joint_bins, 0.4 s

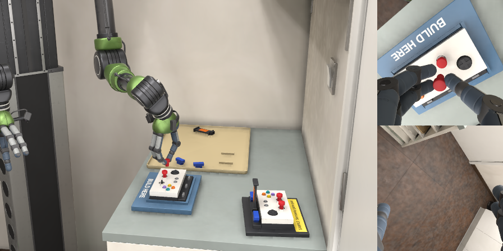R joints 0 -35 130 0 -99 0, 310 -221 1003, 58 0 -82, 82 0 58, 126, tips 0 -75 146, 12 74 147, -12 74 147. L joints -13 3 90 -38 -102 -80, 468 194 948, -1 -3 -100, -4 100 -3, 10, tips 0 14 146, 12 -13 146, -12 -13 147. Torso joints 823. Base. Camera 1600 -653 1534, -73 61 -32, 64 77 0

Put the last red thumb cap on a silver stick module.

128 128 128 128 128 128 255 128 128 128 128 128 128 128 128 128 119 135 108 128 138 136 0 128 128 128 128 128 128 128 128 128 128 128 128 128
